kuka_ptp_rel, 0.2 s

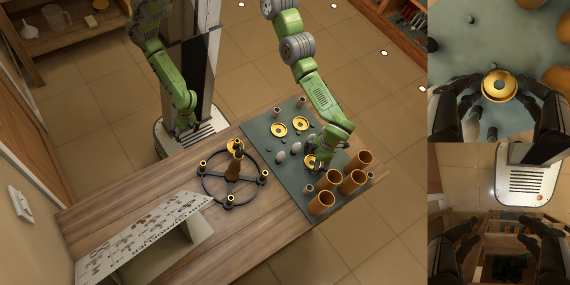R joints -9 -33 -6 103 158 76 73, 172 -185 702, 0 0 -100, -8 100 0, 70, tips 18 -43 147, 18 43 147, -18 43 147, -18 -43 147. L joints -8 30 26 29 148 103 -52, 620 126 886, 0 0 -100, 89 -46 0, 63, tips 19 39 146, 18 -40 146, -18 -40 146, -18 40 146. Torso joints 825. Base. Camera 833 -576 2029, -36 31 -88, 53 84 8

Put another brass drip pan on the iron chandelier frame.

R: GRIP(70.1)
L: PTP_REL {A1 0.01, A2 0.23, A3 -0.44, A4 -0.15, A5 0.22, A6 -0.48, A7 0.22}
L: GRIP(54.5)
L: SET_thumb({thumb_x 0.0, thumb_y -2.2, thumb_z 0.0})
L: SET_index({index_x 0.0, index_y 2.0, index_z 0.0})
L: SET_middle({middle_x 0.0, middle_y 2.0, middle_z 0.0})
L: SET_ring({ring_x 0.0, ring_y -2.0, ring_z 0.0})
